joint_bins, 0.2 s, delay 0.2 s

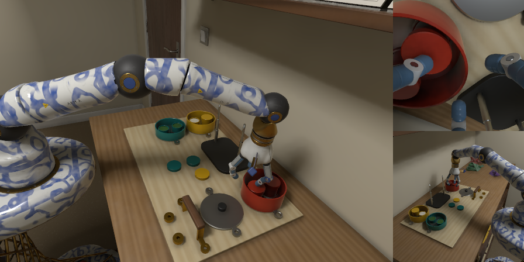R joints 23 64 -5 43 14 75 -134, 647 -233 89, 4 16 -99, -24 96 14, 63, tips 0 -38 146, 34 20 147, -35 20 147. Torso joints 581. Base. Camera 242 -639 589, 39 74 -54, 90 -44 5

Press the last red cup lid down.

129 130 129 126 128 128 128 115 128 127 128 128 128 128 128 128 128 128 128 128 128
